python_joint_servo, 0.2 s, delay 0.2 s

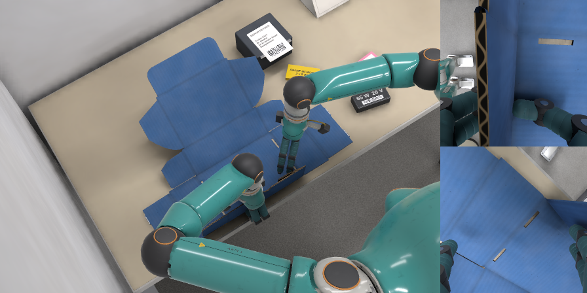R joints 89 25 -66 83 -104 89 121, 480 43 855, 1 7 -100, -68 73 5, 126, tips 0 -75 146, 12 71 148, -12 74 147. L joints 89 68 -91 117 -102 66 72, 414 212 799, 3 0 -100, 100 1 3, 0, tips 0 7 126, 12 -9 128, -12 -9 127. Torso joints 451. Base. Camera -159 493 2315, 44 -18 -88, -52 -85 -9
right.servo_j([1.555, 0.438, -1.146, 1.447, -1.817, 1.552, 2.110])
right.gripper.move(0.126)
right.move_thumb(0.000, -0.075, 0.146)
right.move_index(0.012, 0.071, 0.148)
right.move_middle(-0.012, 0.074, 0.147)
left.servo_j([1.549, 1.181, -1.590, 2.041, -1.780, 1.157, 1.260])
left.gripper.move(0.000)
left.move_thumb(0.000, 0.007, 0.126)
left.move_index(0.012, -0.009, 0.128)
left.move_middle(-0.012, -0.009, 0.127)
torso.move(0.451)
base.move(0.000, 0.000, 0.000)

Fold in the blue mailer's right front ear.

right.servo_j([1.535, 0.598, -1.104, 1.518, -1.787, 1.566, 2.060])
right.move_thumb(0.000, -0.076, 0.146)
right.move_index(0.012, 0.075, 0.146)
right.move_middle(-0.012, 0.073, 0.147)
left.servo_j([1.540, 1.174, -1.597, 2.030, -1.784, 1.150, 1.255])
left.move_thumb(0.000, -0.005, 0.120)
left.move_index(0.012, 0.001, 0.123)
left.move_middle(-0.012, -0.001, 0.124)
